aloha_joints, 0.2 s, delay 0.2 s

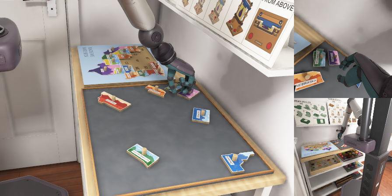R joints 20 56 5 93 -22 -8 12, 641 -131 55, 4 0 -100, 99 -13 4, 20, tips 16 29 124, 24 64 126, 6 65 126, -10 40 66, -22 39 59. Torso joints 720. Base. Camera 165 -879 511, 37 79 -49, 92 -39 6
[0.344, 0.970, 0.088, 1.615, -0.388, -0.131, 0.212, 0.21, 0.016, 0.029, 0.124, 0.024, 0.064, 0.126, 0.006, 0.065, 0.126, -0.010, 0.040, 0.066, -0.022, 0.039, 0.059, 0.720, 0.000, 0.000, 0.000]

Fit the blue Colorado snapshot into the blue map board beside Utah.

[0.542, 1.051, 0.214, 1.441, -0.493, -0.013, 0.189, 0.21, 0.015, 0.029, 0.124, 0.024, 0.065, 0.126, 0.006, 0.065, 0.126, -0.010, 0.040, 0.066, -0.021, 0.039, 0.059, 0.720, 0.000, 0.000, 0.000]
